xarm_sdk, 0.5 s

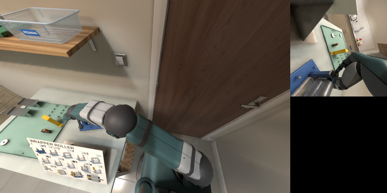R 203 728 159, 41 15 -90, -33 94 1, 7, tips 13 32 124, 16 64 125, 6 44 68. Base. Camera 12 190 803, 59 13 -80, 21 -98 0
arm.set_servo_cartesian([203.5, 728.0, 158.7, 179.3, 25.7, -161.2])
arm.set_gripper_position(59)
arm.move_thumb(13.4, 32.1, 123.5)
arm.move_index(16.1, 63.9, 125.4)
arm.move_middle(6.5, 43.6, 67.6)
base.move(0.0, 0.0, 0.0)

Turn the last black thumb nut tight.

arm.set_servo_cartesian([207.3, 726.5, 160.3, 179.9, -3.9, -198.0])
arm.set_gripper_position(0)
arm.move_thumb(19.3, 49.0, 117.5)
arm.move_index(18.1, 45.0, 119.1)
arm.move_middle(6.5, 44.6, 62.8)
